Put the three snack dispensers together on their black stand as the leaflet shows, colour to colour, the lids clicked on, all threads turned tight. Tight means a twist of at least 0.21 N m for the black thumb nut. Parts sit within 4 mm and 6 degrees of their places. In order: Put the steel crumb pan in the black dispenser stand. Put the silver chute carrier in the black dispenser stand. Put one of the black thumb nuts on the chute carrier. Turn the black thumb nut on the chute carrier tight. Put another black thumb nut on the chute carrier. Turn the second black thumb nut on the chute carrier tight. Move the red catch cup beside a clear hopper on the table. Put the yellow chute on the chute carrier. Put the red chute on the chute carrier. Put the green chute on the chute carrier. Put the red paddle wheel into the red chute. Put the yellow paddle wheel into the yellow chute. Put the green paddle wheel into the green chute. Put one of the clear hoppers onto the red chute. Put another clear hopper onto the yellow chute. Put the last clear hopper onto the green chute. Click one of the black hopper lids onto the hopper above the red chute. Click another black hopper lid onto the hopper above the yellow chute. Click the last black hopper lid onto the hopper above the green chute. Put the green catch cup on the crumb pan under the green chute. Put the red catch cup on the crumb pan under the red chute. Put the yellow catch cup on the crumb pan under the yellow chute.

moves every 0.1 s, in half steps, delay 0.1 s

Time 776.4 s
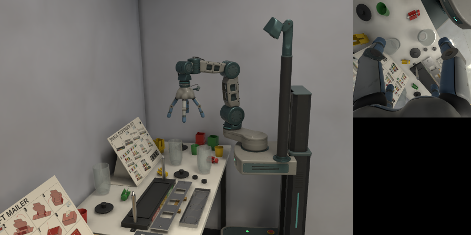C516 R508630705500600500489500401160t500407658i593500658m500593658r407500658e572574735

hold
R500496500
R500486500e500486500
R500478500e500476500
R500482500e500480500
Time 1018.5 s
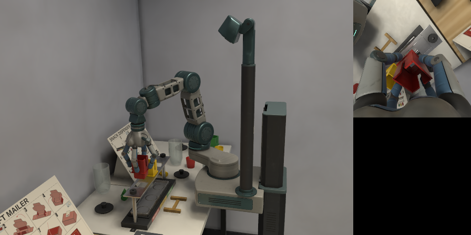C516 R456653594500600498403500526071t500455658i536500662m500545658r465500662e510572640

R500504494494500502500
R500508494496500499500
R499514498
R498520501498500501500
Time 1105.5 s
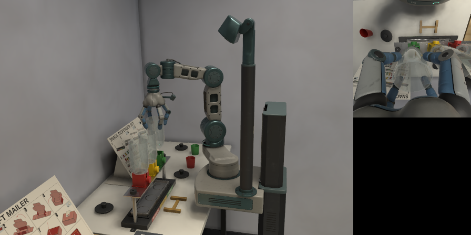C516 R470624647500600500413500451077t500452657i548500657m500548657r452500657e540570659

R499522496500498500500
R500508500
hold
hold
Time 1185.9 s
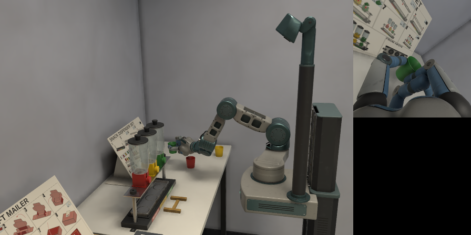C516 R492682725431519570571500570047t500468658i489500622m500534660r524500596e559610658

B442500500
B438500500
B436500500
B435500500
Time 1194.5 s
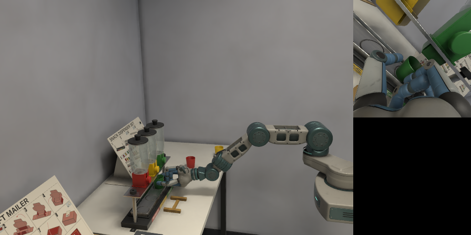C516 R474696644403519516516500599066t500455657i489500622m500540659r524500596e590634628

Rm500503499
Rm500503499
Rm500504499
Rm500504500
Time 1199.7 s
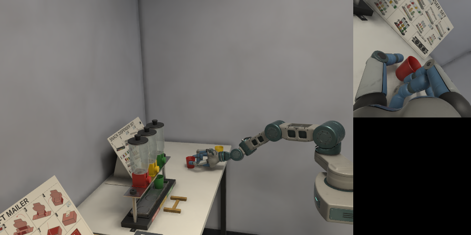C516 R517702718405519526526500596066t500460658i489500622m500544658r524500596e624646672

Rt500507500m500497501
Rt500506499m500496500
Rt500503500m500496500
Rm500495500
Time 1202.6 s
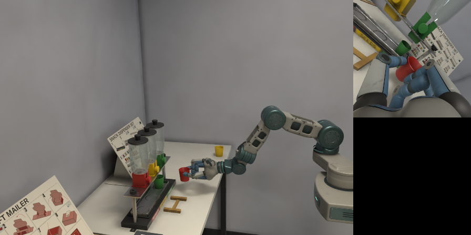C516 R506688642404519521521501598047t500469657i489500622m500535659r524500596e605616620

R482500390500500500500
R481500392500500500500
R480502391500498500500
R479502391
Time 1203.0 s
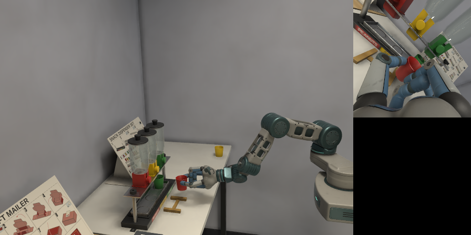C516 R503688622404519520520500598047t500469657i489500622m500535659r524500596e604619607

R477504392
R473504395501498502500
R470506404
R465506427500496500500
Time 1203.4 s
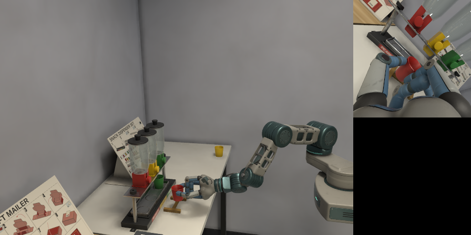C516 R497689596403519518518500598047t500469657i489500622m500535659r524500596e602626590

R460506450
R453504478500498500500
R446504497
R448502509
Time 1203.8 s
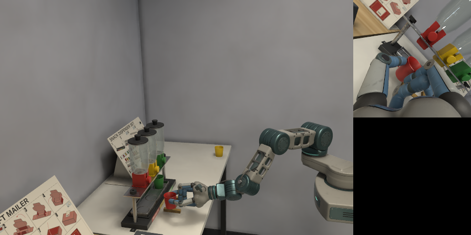C516 R490690587403519517517500599047t500469657i489500622m500535659r524500596e597629587

R461500509
R478498505500498500500
hold
hold
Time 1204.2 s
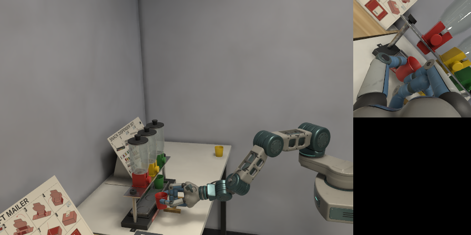C516 R481690588403519516517500599047t500469657i489500622m500535659r524500596e592631588

R501500502
R499500503
R491500503
R480500504
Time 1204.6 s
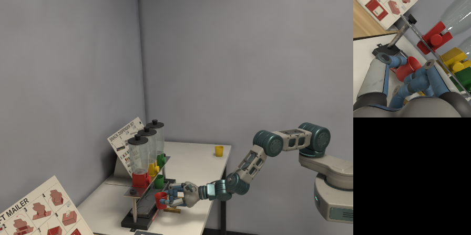C516 R481690588403519516516500599047t500469657i489500622m500535659r524500596e592631588

R472502505
R466502507499500498500
R463500508
R462500506
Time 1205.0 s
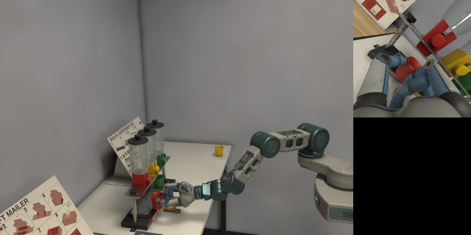C516 R475691589403519516516500599047t500469657i489500622m500535659r524500596e589633589

R462500506
R462500506
R464500506
R466500507
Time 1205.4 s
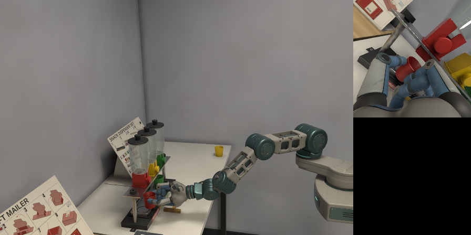C516 R467691591403520516516500599047t500469657i489500622m500535659r524500596e584635590

R475500506
R480498504
R488500502
R492502501
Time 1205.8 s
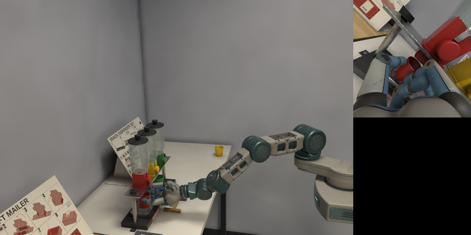C516 R461691592403520516516500599047t500469657i489500622m500535659r524500596e580638590

R496508501t500498501
R496512501t500497502
R498514501t500497502i497500496
R500512500t500500501m500496499
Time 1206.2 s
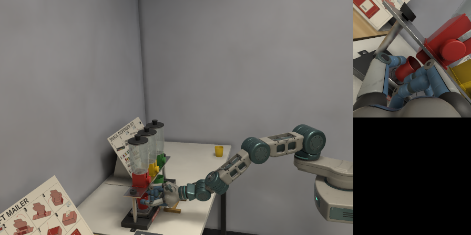C516 R460692592403519516516500599048t500466658i489500622m500533659r524500596e579639590

R500512500t500503499m500496499
R500510500t500507498
R502506499
R502504499
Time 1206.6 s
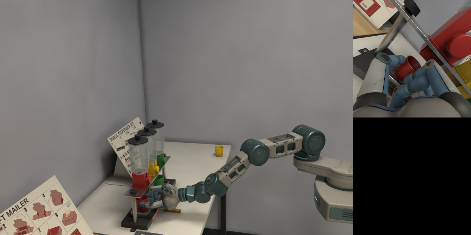C516 R459695592403519516516500599047t500466658i489500622m500532659r524500596e579641590

Rt500501499
Rt500502498
hold
Rt500504498
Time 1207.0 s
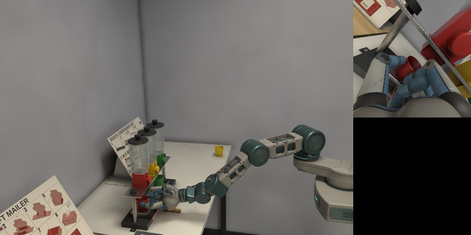C516 R460695592403519516516500599048t500466658i489500622m500533659r524500596e579642590

Rt500504498
Rt500505499
R499498503e506506506
Re506506506
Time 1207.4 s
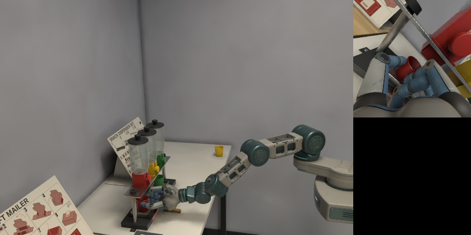C516 R460695592403519516516500599047t500467657i489500622m500533659r524500596e579642590

hold
hold
R501502502
hold
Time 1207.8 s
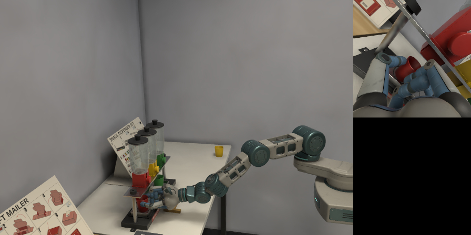C516 R459695592403520516516500599047t500468657i489500622m500534659r524500596e580642591

hold
hold
Rt500494500m500504500
Rt500495498m500503499
Rm500503499
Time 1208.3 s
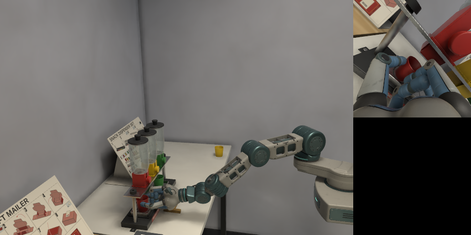C516 R460696592403519516516500599048t500467657i489500622m500534659r524500596e580643591

Rt500493500m500503499
Rt500489501m500503499
Rt500491502m500503499
Rm500504499
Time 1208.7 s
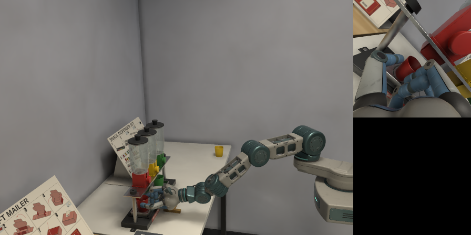C516 R460696592403519516516500599064t500456656i489500622m500538658r524500596e580643591

Rm500504500
Rm500505500
Rm500505500
Rm500505500
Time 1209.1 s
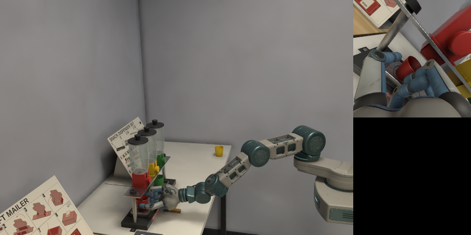C516 R460696592403519516516500599071t500453657i489500622m500542658r524500596e580643591

hold
hold
R506500498
R514498497
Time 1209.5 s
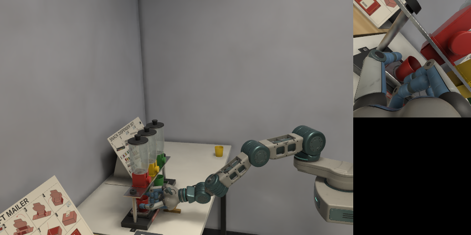C516 R460696592403519516516500599075t500453657i489500622m500547658r524500596e580643591

R518496496
R523496494
R536494494
R554490492
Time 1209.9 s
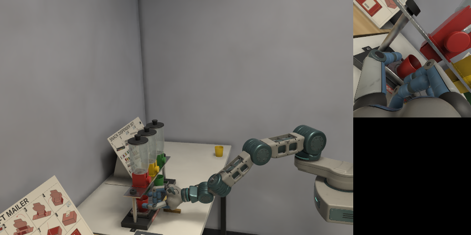C516 R464695591403520516516500599075t500453657i489500622m500547658r524500596e583639590

R570482489
R578478487
R570476496500502500500
R560478510500506500500
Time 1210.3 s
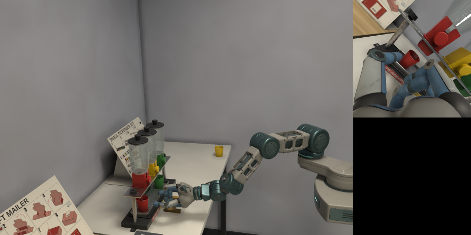C516 R477692589403520516516500599075t500453657i489500622m500547658r524500596e590633590

R554482537500508500500
R554482560501508502500
R553484584501508502500
R552486594500508500500
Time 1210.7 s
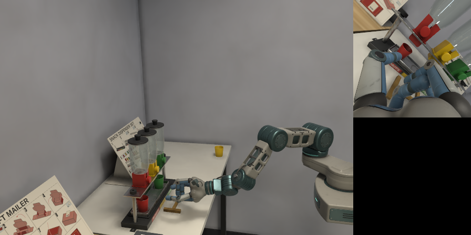C516 R492687598404519520521500598075t500453657i489500622m500547658r524500596e600624594

R552488599500506500500
R551490601500506500500
R549492602500506500500
R546492601500504500500
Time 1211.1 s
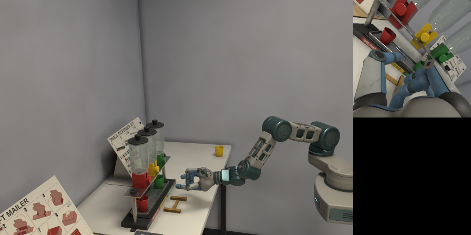C516 R501685617405519524525500597075t500453657i489500622m500547658r524500596e605619603

R545492603500504500500
R545494603500504500500
R545494603500504500500
R545494603500504500500e527480569
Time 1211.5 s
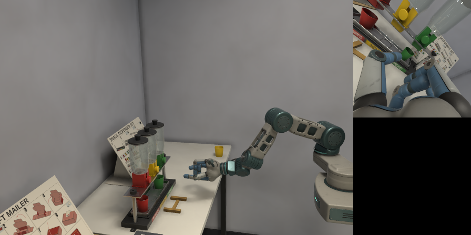C516 R511683639406519527528500596075t500453657i489500622m500547658r524500596e610613616

R545496603500504500500
R545496603500504500500
R542496602499504498500
R542496602
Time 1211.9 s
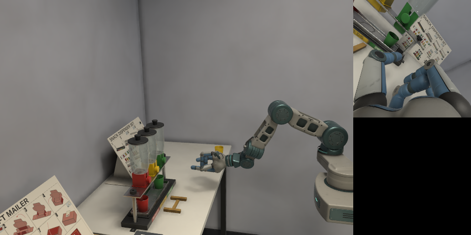C516 R522682664407519531532500595075t500453657i489500622m500547658r524500596e617607635

R544496601500502500500
R544496601500502500500e563510580
R542498602500502500500e566520573
R544498601500502500500e564526567
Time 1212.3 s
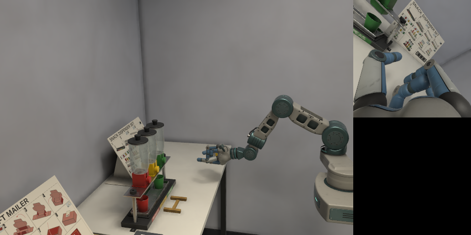C516 R531681686408519534535500594075t500453657i489500622m500547658r524500596e628608652

R544500601
R542498602500502500500
R542500602
R542502602498502501500
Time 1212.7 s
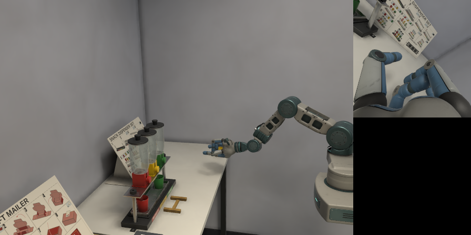C516 R540681708409519537537500593075t500453657i489500622m500547658r524500596e639614665

R546504601498502501500
R546506601499502498500
R544508601500504500500e541544541
R544508601500504500500
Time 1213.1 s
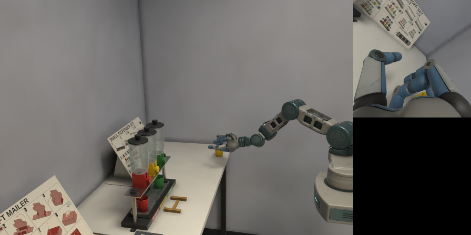C516 R549682728410519538539500592075t500453657i489500622m500547658r524500596e646619673

R547514598500504500500
R543520591500504500500
R533528575
R527532554500502500500
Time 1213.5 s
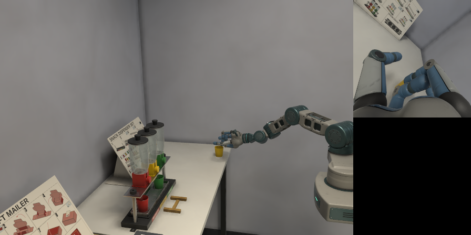C516 R559685751411519541542500591075t500453657i489500622m500547658r524500596e654633684

R516536530500502500500
R506534511
R501522502
hold
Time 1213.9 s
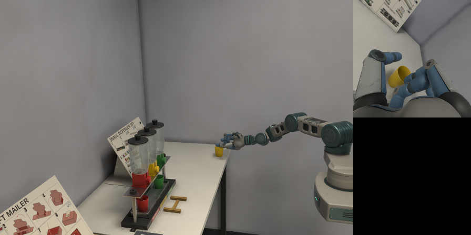C516 R562692757411519541542500591075t500453657i489500622m500547658r524500596e654640686

hold
hold
R503512503
R508524504500502500500
